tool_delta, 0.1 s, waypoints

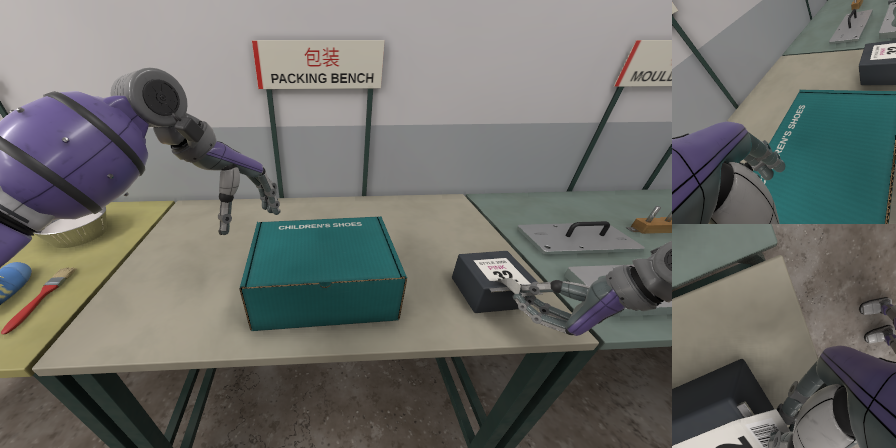R 360 407 381, -62 31 72, 4 93 -37, 0, tips 15 40 124, 21 50 124, 4 52 126, -13 47 122. L -152 267 433, 6 98 -18, -61 -10 -78, 93, tips 15 7 125, 21 -100 126, 4 -101 125, -12 -101 122. Base. Head 0 33. Camera 486, 0 55 84, 100 0 0

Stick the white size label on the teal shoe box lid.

R500498499499501500500t502516494i500494498m501494496r500499499 L500500500500500500501t500501500m500499500r500500500 B500500500 E504500
